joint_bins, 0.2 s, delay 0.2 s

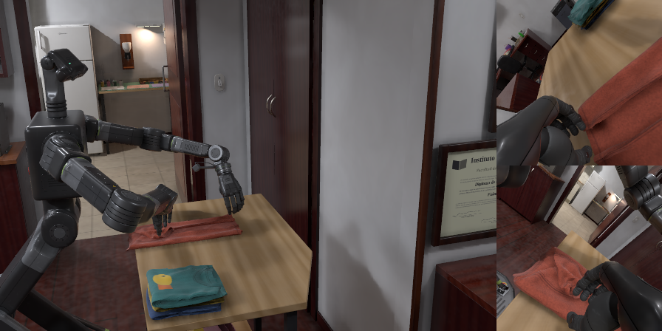R joints 63 57 -91 122 94 -36 -42, 299 -79 74, -1 20 -98, -2 98 20, 25, tips 15 27 124, 21 67 125, 4 66 125, -13 67 122, -28 69 109. L joints 73 16 -81 56 97 -57 -59, 585 30 72, 13 7 -99, -5 100 6, 24, tips 15 -27 124, 21 -67 125, 4 -66 125, -13 -67 121, -28 -69 109. Torso joints 312. Base. Camera 206 -1824 834, 23 93 -30, 97 -25 -3

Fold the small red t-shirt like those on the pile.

133 125 132 122 109 126 166 65 128 128 128 128 128 128 128 128 128 128 128 128 128 128 128 128 137 127 140 121 135 159 64 128 128 128 128 128 128 128 128 128 128 128 128 128 128 128 128 128 128 128
